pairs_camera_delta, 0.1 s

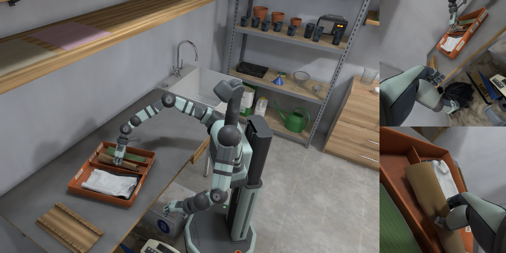R -405 208 1549, -22 75 63, -15 61 -78, 11, tips 13 30 103, 17 54 105, 3 53 105, -11 50 102. L -60 383 1155, -12 75 65, 94 31 -18, 60, tips 12 -3 104, 18 -75 105, 3 -76 105, -11 -76 102. Base. Camera 2039, 3 -78 -62

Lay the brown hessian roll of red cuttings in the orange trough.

R: position x=-1 y=+4 z=+3 rotation rx=+0.0 ry=+0.0 rz=+0.1 grip=-11 thumb thumb_x=+0 thumb_y=+4 thumb_z=-1 index index_x=+0 index_y=-1 index_z=-1 middle middle_x=+0 middle_y=-2 middle_z=-1 ring ring_x=+0 ring_y=+0 ring_z=+0 | L: position x=+0 y=+0 z=+0 grip=+1 thumb thumb_x=+0 thumb_y=+0 thumb_z=+0 index index_x=+0 index_y=+0 index_z=+0 middle middle_x=+0 middle_y=+0 middle_z=+0 ring ring_x=+0 ring_y=+0 ring_z=+0 | base forward=+0 left=+0 turn_left=+0.0
